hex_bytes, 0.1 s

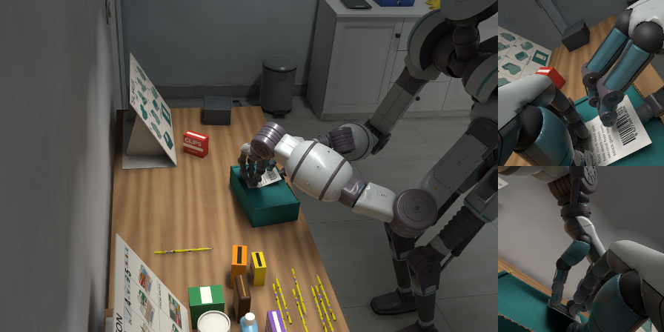R 154 1035 1516, -70 69 -20, -66 -72 -19, 28, tips 21 31 152, 30 79 154, 5 79 154. L 80 1051 1485, -2 100 3, 42 3 -91, 19, tips 22 -39 153, 30 -79 155, 6 -78 155. Base. Camera 1147, 4 56 83, 100 -7 0

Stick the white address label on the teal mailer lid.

7F97D17C6819802803CA080481B804800800800800800800800800800800800800C95800800800800800800800800800800800800
